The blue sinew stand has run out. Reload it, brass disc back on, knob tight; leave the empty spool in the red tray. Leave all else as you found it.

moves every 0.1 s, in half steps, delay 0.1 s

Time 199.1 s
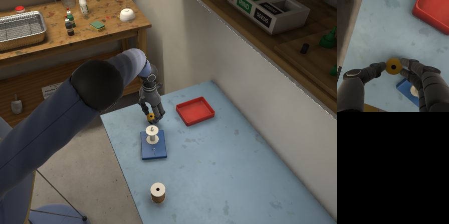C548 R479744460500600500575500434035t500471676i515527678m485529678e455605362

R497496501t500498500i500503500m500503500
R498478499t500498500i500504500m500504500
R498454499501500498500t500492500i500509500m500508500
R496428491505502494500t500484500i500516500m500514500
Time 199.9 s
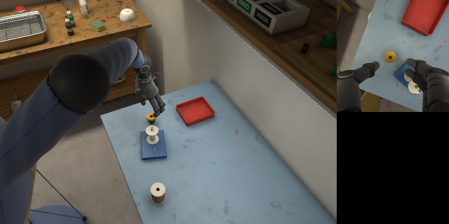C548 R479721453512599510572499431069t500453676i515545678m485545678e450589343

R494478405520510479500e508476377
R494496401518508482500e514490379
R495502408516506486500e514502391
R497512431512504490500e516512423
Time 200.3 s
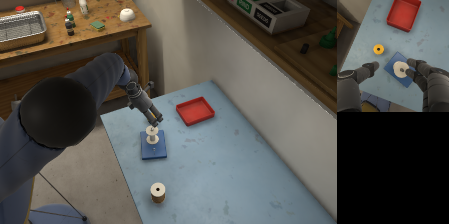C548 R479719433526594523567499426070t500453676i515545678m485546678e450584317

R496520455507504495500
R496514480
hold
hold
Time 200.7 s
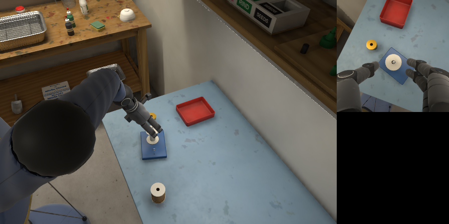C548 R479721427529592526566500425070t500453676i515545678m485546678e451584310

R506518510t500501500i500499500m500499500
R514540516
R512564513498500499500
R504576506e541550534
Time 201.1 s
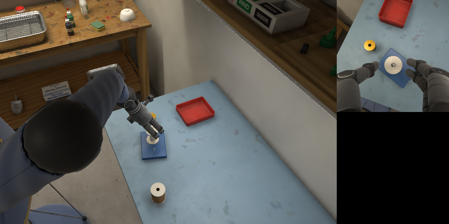C548 R481729429528593525566500425069t500454676i515545678m485545678e455589315

R497566501e536544527
R495544502e528536516
R496522500
hold
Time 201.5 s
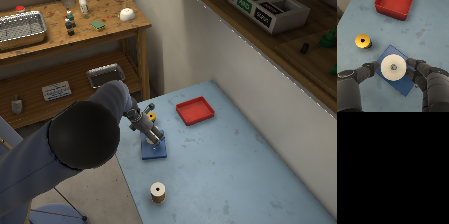C548 R481739429529593525566500425069t500454676i515545678m485545678e459595319

hold
hold
Rt500505500i500495500m500495500
hold
Rt500505500i500495500m500495500
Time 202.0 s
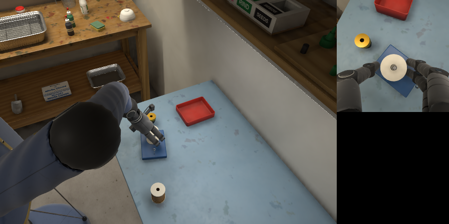C548 R481739429529592525566500425062t500457676i515542678m485542678e459595319

Rt500505500i500495500m500495500
Rt500505500i500495500m500495500
Rt500505500i500495500m500495500
Rt500505500i500495500m500494500
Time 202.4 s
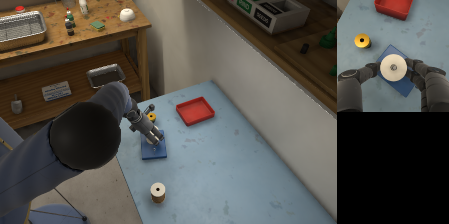C548 R481739428529592525566500425051t500463676i515536678m485536678e459595319

Rt500505500i500495500m500494500
Rt500505500i500495500m500494500
Rt500505500i500495500m500494500
Rt500505500i500495500m500494500
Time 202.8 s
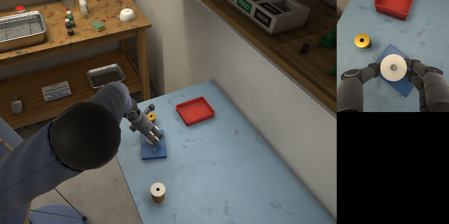C548 R481739428529592525566500425039t500469676i515530678m485530678e459595319

Rt500505500i500495500m500494500
Rt500505500i500495500m500494500
Rt500505500i500495500m500494500
Rt500505500i500495500m500494500
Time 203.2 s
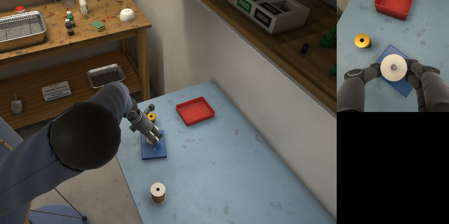C548 R481739428529592525566500425026t500475676i515525678m485522678e459595319

Rt500505500i500495500m500494500
Rt500499500i500495500m500498500
Ri500495500m500500499
Rt500501500i500499500m500498499
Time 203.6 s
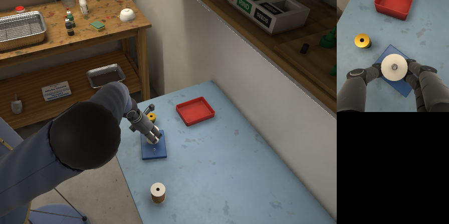C548 R481739428529592525566500425021t500475677i515519678m485519678e459594319

Rt500507498i500499499m500495498
Rt500511497i500497498m500492498
Rt500511496i500494497m500492497
Rt500509497i500494498m500492498
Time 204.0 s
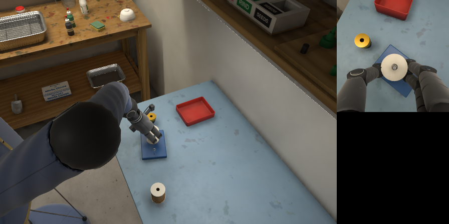C548 R481739428529592525566499425016t500479676i515519677m485517678e459595319

Rt500507498i500495499m500494498
R498494504t500505499i500496499m500495499
R498482504
R496460503
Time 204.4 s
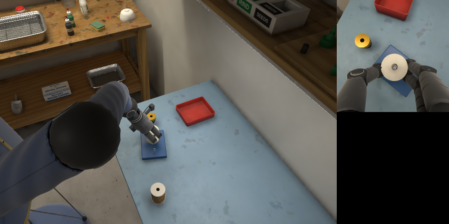C548 R481738429529593525566499425016t500479676i515519677m485517678e459594318

R497434501t500507498
R496412503t500508497i500495498m500494498e473466473
R496398503t500509497i500494498m500493498e465460471
R506404510t500508497e472468479
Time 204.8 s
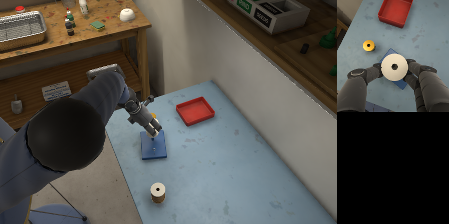C548 R481721428529592525566500425016t500480676i515519677m485517678e451585312

R522422522e486484497
R544448542e502502523
R563470558t500505498i500496499m500496498e516520548
R575488569e526532564
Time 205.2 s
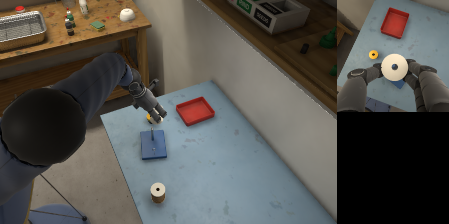C548 R490709436528593525566500425016t500480676i515519677m485516678e448582316

R579498573500500500500e530540573
R579502573t500506498i500495499m500495498e530544578
R578506573t500507497m500494498e529548580
R578512573501500498500t500508497i500494498m500493498
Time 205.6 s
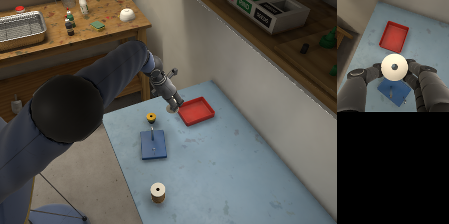C548 R508709452527593524566500425016t500479676i515519678m485517677e452588331

R578518573
R578526573501500498500
R575534569
R568550561501500498500
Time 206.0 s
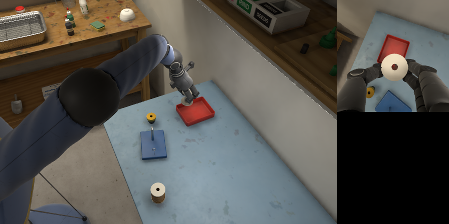C548 R525715467527593524566500425015t500480676i515519677m485516677e457599348

R555564552
R538568535
R519560521e534576530
R505540507e532564512
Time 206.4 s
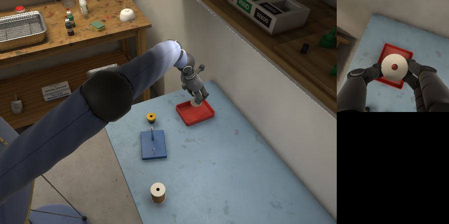C548 R534728475526593524566500425015t500480676i515519677m485516677e461612358

R498518499t500506498i500495499m500495498e521542506
Rt500505499i500497500m500496499
Ri500496499
hold
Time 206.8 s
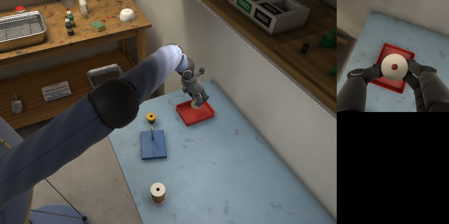C548 R534730475527593524566500425016t500479676i515519678m485516678e463615358

R499512502
R499530502
R498544499
R498552499
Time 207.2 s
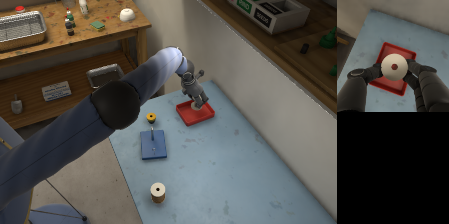C548 R534736476527593524566500425016t500479676i515519678m485516678e465618358

R496550500
R496538500
R497520501
hold
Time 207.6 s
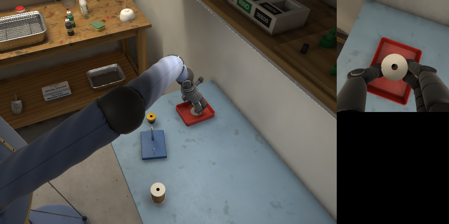C548 R535744475527593524566500425016t500479676i515519678m485516678e467622359

hold
Rt500504498i500497499
R497502501t500501500i500499500m500499500
Rt500499500i500501500m500501500
Rt500498500i500502500m500502500
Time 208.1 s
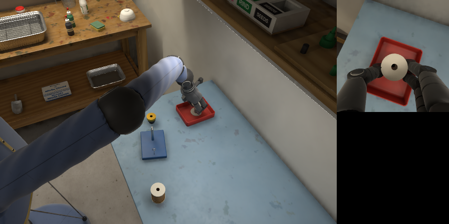C548 R534744475527593524566500425017t500478676i515519678m485517678e467623359

R497502501t500497500i500504500m500504500
Rt500496500i500505500m500505500
Rt500488500i500512500m500515500
Rt500481500i500519500m500521500
